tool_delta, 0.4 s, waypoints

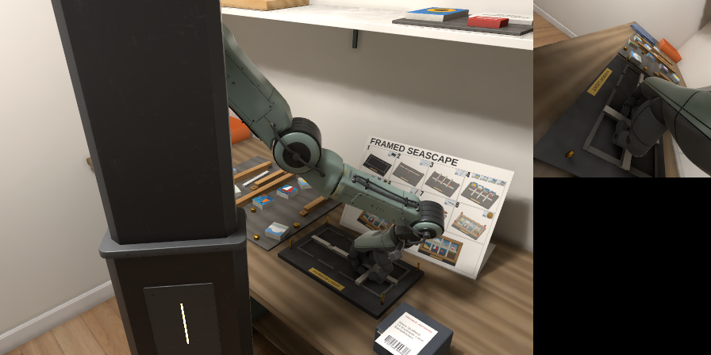R 246 768 859, -2 100 -2, -66 0 75, 3, tips 22 40 128, 24 69 130, 8 54 76, -13 51 68. Base. Camera 782, -1 47 88, 100 3 0

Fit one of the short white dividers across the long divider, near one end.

R500500498500500500502t500499500i500502500m500500500r500499500 B500500500
